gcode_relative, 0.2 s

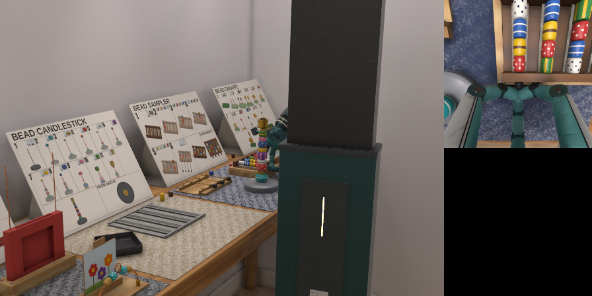R 376 289 28, 3 17 -99, 79 -60 -8, 0, tips 0 -8 136, 7 4 136, -7 4 137. Base. Camera -1511 -247 560, 91 35 -23, 36 -93 1

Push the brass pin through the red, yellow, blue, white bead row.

G91 G1 X-1.9 Y-11.6 Z6.0 A0.0 B0.0 C0.0 S1.6
M100 (thumb) 0.0 -6.7 1.6
M100 (index) 5.0 3.6 1.5
M100 (middle) -6.8 3.5 1.8
